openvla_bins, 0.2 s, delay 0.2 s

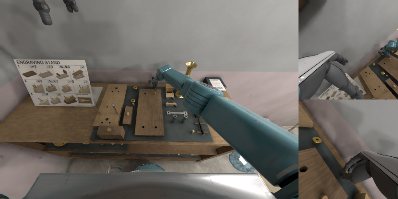R 46 -106 760, 0 62 79, -24 -76 60, 4, tips 15 38 124, 24 57 126, 6 55 125. L -217 -217 245, 0 61 79, 0 79 -61, 96, tips 15 12 123, 21 -106 124, 4 -106 125. Base. Head 0 52. Camera 580, 0 -61 -79

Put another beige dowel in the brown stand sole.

125 121 115 128 128 128 0 128 128 128 128 128 128 128 128 128 128 128 128 128 128 128 255 128 128 128 128 128 128 128 128 128 128 128 128 128 128
